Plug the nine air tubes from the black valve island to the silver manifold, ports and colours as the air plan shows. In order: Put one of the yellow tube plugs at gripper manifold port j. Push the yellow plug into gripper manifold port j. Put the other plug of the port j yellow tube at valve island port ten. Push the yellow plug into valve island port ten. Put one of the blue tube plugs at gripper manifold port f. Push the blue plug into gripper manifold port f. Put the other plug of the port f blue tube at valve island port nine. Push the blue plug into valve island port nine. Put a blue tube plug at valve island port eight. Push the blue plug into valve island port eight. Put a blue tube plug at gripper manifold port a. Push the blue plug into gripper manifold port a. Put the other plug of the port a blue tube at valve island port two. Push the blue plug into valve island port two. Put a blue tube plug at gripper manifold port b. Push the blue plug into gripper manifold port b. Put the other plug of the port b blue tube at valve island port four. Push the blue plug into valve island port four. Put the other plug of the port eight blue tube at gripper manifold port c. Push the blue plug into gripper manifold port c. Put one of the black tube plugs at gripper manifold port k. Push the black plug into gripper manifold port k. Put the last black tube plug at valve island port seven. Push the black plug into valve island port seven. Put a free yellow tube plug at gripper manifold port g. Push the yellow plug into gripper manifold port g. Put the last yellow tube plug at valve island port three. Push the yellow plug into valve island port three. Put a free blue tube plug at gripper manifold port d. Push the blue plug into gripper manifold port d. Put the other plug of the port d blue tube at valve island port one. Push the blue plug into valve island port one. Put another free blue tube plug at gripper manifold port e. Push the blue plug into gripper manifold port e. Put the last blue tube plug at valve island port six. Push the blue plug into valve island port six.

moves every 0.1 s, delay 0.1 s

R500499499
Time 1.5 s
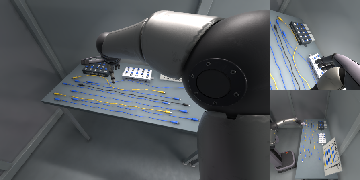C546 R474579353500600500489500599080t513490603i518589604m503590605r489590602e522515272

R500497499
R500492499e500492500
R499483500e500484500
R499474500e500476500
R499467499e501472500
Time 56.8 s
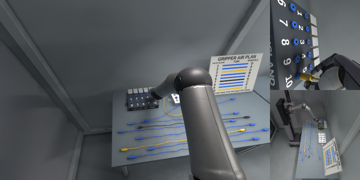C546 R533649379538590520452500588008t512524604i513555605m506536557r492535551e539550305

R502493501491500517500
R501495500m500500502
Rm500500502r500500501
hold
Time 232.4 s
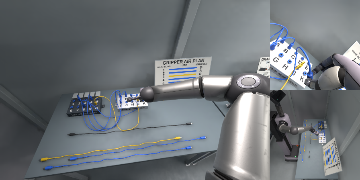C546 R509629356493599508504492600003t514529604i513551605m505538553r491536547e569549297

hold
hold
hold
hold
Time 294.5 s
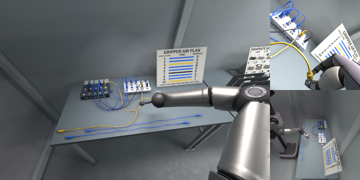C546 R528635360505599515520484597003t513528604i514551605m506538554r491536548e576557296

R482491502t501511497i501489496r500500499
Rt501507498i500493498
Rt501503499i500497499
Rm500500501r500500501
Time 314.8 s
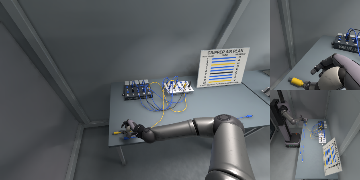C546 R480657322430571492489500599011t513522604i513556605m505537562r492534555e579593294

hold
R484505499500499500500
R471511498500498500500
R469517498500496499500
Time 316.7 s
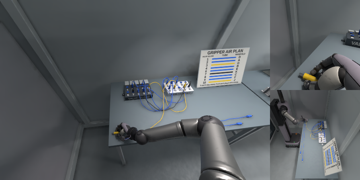C546 R470667322430571488483499598006t514526605i513552606m505537562r492534555e569600298

Rt499505500i501493500
Rt500503499i501495498
Rt500508497i501491496m500500498r500500498
Rt500513495i502487494m500500497
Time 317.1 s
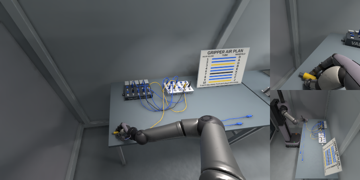C546 R470667322430571488483499598003t514527605i513550606m505537562r492534555e569600298

R499499500t500509497i501491497r500500497
R500492500t500506498i501495498m500500497
R501483500500500498500m500500497r500500498
R504470501501500494500r500500498
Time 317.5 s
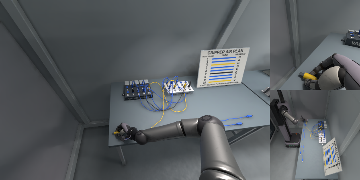C546 R470667322430571488483499598003t513527604i513549605m505537559r492534553e569599298

R507460503503499488500m500500497r500500498e500453513
R512456509504499482500e498440514
R517456516505498478500r500501498e494432513
R521460525505498476500t500507498i501493498
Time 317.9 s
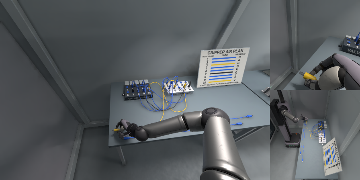C546 R473657323437577490482499598003t513527604i513550605m506537556r492534551e570588301

R523464532505498475500t500509497i501492497m500501498r500501498
R524467537505499475500t501510497i502490497
R524468539505499475500t501511497i502489497r500501498
R524469540506499476500t502512496i502488496m500500499
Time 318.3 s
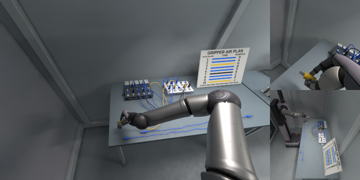C546 R480646331458591493480498598003t513528604i513549605m506538554r492535548e566567303

R525469540506499476500
R525470540506499476500m500500499e471450490
R524469540506499476500e470458490
R522471537505499477500e472466491
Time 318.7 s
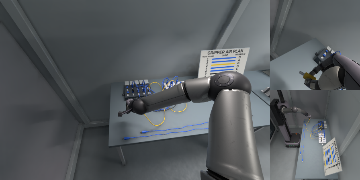C546 R490637345485599499478497597002t514528604i514549605m506538553r492536547e556546301

R519474533505499479500
R513482523503500485500t500510497i501490496
Rt500506499i501494498
Rt500504499i501495499m500500501r500500501
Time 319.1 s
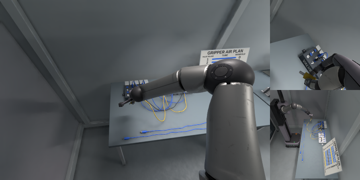C546 R496630355504600504477497597003t514528604i513549605m506538553r492536547e551541299

R501498501m500499502
Rt500505498r500499502
hold
hold
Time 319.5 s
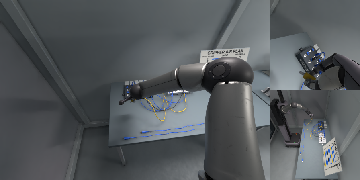C546 R496629356507600504477498597003t514528604i514550606m506537554r492535548e549540299

B505501500
B518503500
B534505500
B546507499
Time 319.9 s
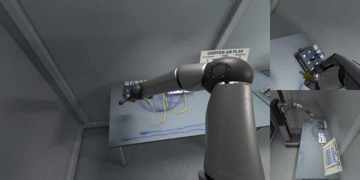C545 R496629357507600504477497597003t514528604i514550606m506537555r492535549e549540301

B550508499
B546508500
B534506500
B516503500
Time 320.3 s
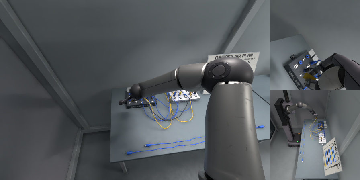C546 R497630356507600503477498597003t514528604i514550606m506537555r492535549e550540297

hold
hold
hold
hold
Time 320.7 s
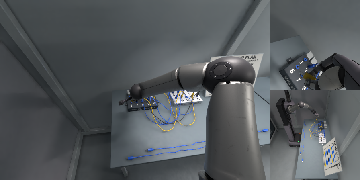C546 R496629356507600504477498597003t514528604i514550606m506537555r492535549e549539299

hold
hold
hold
hold
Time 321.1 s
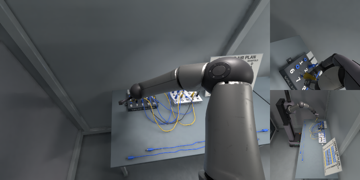C546 R497629356507600504477498597003t514528604i514550606m506537555r492535549e549540299

hold
hold
hold
R504498511502500493500
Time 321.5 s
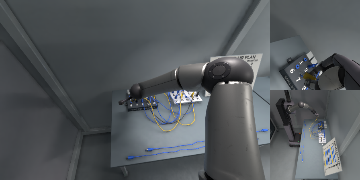C546 R496629356507600504477498597003t514528604i514550606m506537555r492535549e549540299

R509498524504499485500
R513498535505499479500
R514498540505498476500
R515497542506498474500t501506499i501493497
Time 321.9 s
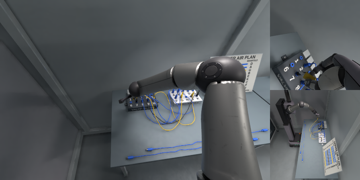C546 R499629362518598507476498597003t514528604i514550606m506537555r492535549e545540300

R515497542506498474500t501507498i501491496r500501499
R515499541507498474500t501509498m500501499
R514502539507498474500t501511497i501490497r500501498
R512510537506498476500t501512496i502489496
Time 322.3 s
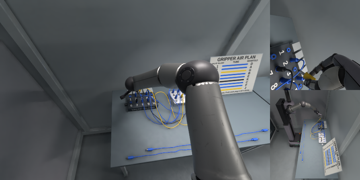C546 R505628375543589513474499597003t514527604i513549605m506537554r492536548e535544303

R510519533505499478500t501512496m500500499
R507529527504499483500
R504536521504499488500
R501536514503499492500i502488496
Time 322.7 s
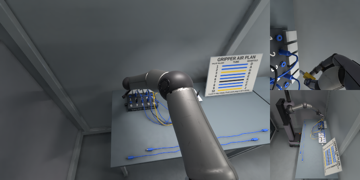C546 R509633386562576518473500596003t515528604i513549605m506538553r492536547e526555306

R499532508
R499521504
Rt500508498i501492497
Rt499504499i500495498
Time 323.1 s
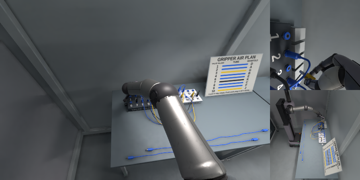C546 R510643390567571520472500596002t515528604i514549605m506538553r492536547e522567307

Rm500500501r500500501
Rm500500502r500499502
hold
hold
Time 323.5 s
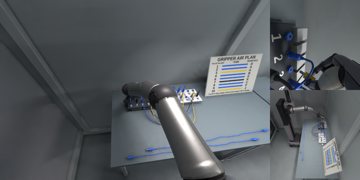C546 R510644390567571520472500596003t514527604i513550605m506538554r492536548e521568308

R498500499500500492500
R497501499500500484500
R495503498500500478500
R495503498500500476500
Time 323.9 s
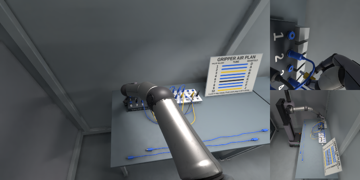C546 R509644390575563520472503596003t514527604i513549605m506538555r492535549e518573307

R495502498500500482500
hold
R499499498500500495500
hold
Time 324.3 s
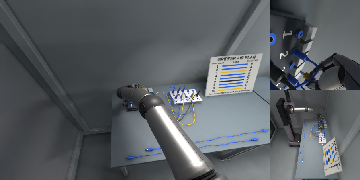C546 R509645390584551520473508596003t514527604i513549605m506538555r492535549e514579305

hold
R499499499
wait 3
R500507499
R500515500501500499500
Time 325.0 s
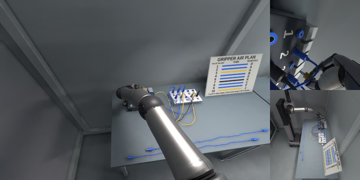C546 R509644390584550520473508596003t514527604i513549605m506538555r492535549e513580305

R500518500
R500514500
R500509499
R500506499
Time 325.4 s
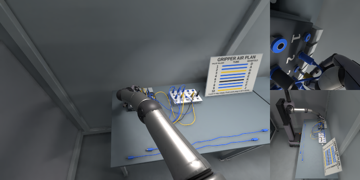C546 R509649390585549520473508596003t514527604i513549605m506538555r492535549e512586304

R500505499
R499506499t499507498i501493498
Rt499508498i501492498r500500499
Rt500509497i502490497m500500499r500501499
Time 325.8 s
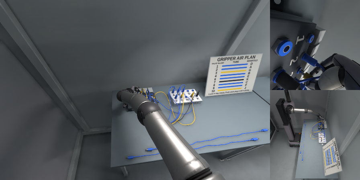C546 R509651390585549520473507596003t514527604i513549605m506537555r492535549e512588304

Rt500511497i502489496m500500498
Rt500512496i502487495r500501499
R499501499500500500500t500513496
hold
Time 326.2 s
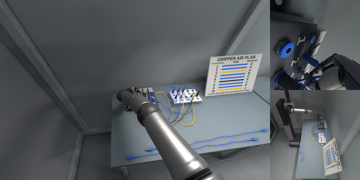C546 R509651390585549520473507596002t513528604i513549605m505537553r492536548e512588304

hold
hold
hold
hold
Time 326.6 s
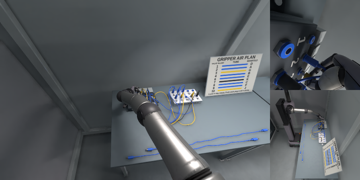C546 R509651390584549520473507596002t513528604i513549605m505537553r492536547e512588304

hold
hold
hold
hold
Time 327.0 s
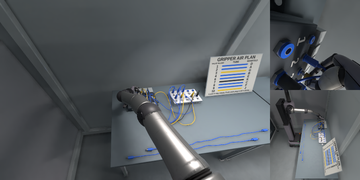C546 R509651390584549520473507596002t513528604i513549605m505537553r492536547e512588304

hold
hold
hold
hold
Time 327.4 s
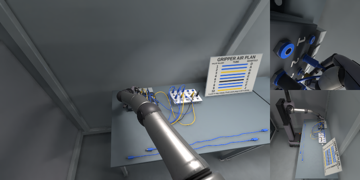C546 R509651390584549520473507596002t513528604i513549605m505537553r492536547e512588304

hold
hold
hold
hold
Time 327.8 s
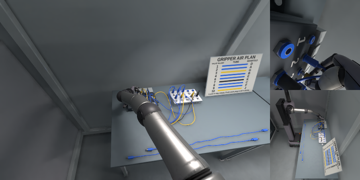C546 R509651390585549520473507596002t513528604i513549605m505537553r492536547e512588304

hold
hold
hold
hold
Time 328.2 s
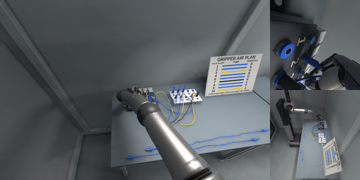C546 R509651390585549520473507596002t513528604i513549605m505537553r492536547e512588304

hold
hold
hold
hold
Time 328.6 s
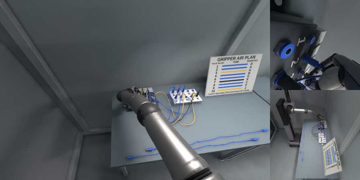C546 R509651390585549520473507596002t513528604i513549605m505537553r492536547e512588304

hold
hold
hold
hold
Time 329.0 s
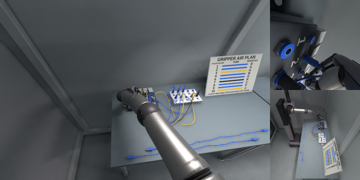C546 R509651390585549520473507596002t513528604i513549605m505537553r492536547e512588304

hold
hold
R500501499t502518493i503481492
Rt502521491i504478490
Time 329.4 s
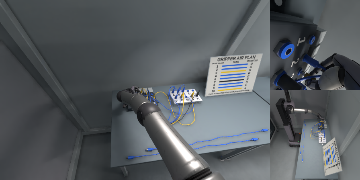C546 R509651390584549520473507596002t513528604i513549605m505537553r492536547e512588304

R499504499t502522491
R499506498
R499507497
R499508498
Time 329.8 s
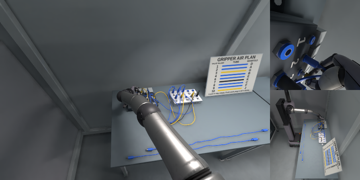C546 R509652391585549521473507596001t512529604i514549605m505537553r492536547e512589304

hold
hold
hold
hold
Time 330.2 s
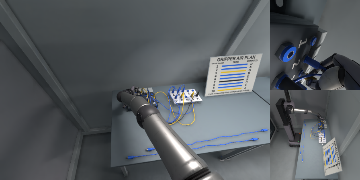C546 R509652391585549521473506596001t511530604i514549605m505537553r492536547e511591304

hold
R500503496
R500501495
hold
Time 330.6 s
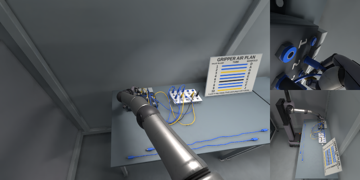C546 R509652391584549521473506596001t511530604i514549605m505537553r492536547e512590304

R500503496
R500505497
R500507497
hold
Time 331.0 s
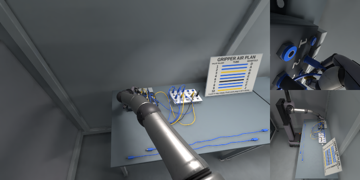C546 R509652390584549521473506596001t511530604i514549605m505537553r492536547e512589304

hold
hold
hold
R500502498i504477489m500501500
R501500498499500501500t503517493i503481492m500500501r500499501
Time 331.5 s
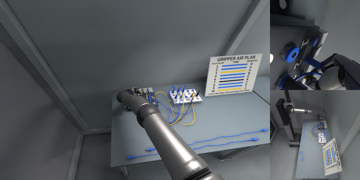C546 R509653390584549521473506596001t512530604i514549605m505537553r492536547e512590304

R502497498498500507500t502506498i501493497m500498503r500499504
R503495499496501515500t501496500i500503500m500499506r500497506
R503493500495501521500t500495500i499506500r500498506
R503491500494501525500t499495500i499506500m500500505r500499504
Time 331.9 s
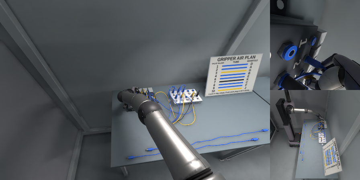C546 R509652390582554520472506596002t513528604i513550605m505536555r492535551e514585305

R503490500495501526500m500500504r500500503
R503489500495501527500t500499500i500501500
R503490500495501527500m500500502
R504490501495500527500i500499500m500501502
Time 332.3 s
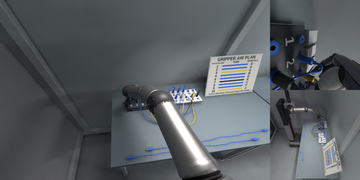C546 R509651390562577515472504596009t512524604i513556605m505536561r492534556e524572309

R504490501495500527500
R504490501495500527500
R504491501494501527500
R504492501495501525500
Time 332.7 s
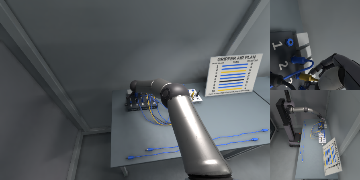C546 R510649390538592510471501596009t513524604i513555605m505537563r492534556e535568309

R503493501496501519500
hold
hold
hold
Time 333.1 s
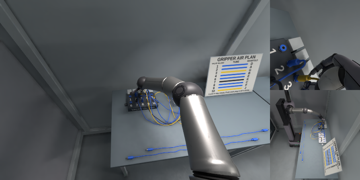C546 R510647391520598506472500596009t512524604i513555605m505537563r492534556e541567309

hold
hold
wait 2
R500500498
hold
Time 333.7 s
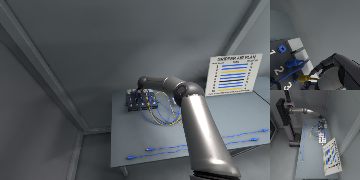C546 R510647391519598506472500596009t513524604i513555605m505537563r492534556e542568309

hold
R500499499
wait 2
R499499498t500503500i500496500
R498499498t500504500i500495500
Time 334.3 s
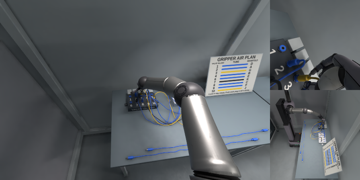C546 R510647391519598506472500596008t513524604i513554605m505537563r492534556e542568309

hold
R498500499t500503500i501495500
R499501499t500503500
R499504499t500503500i500498500
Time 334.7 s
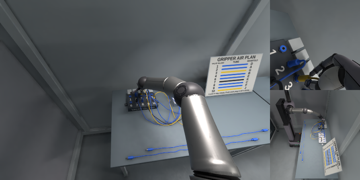C546 R510647391519598506472500596002t513528604i513549606m505537563r492534556e542567309

R499509498i500496499m500500499
R499514498t501506498i501492497m500500498r500500498
R500517498t501506498m500500497
R500518499r500500497
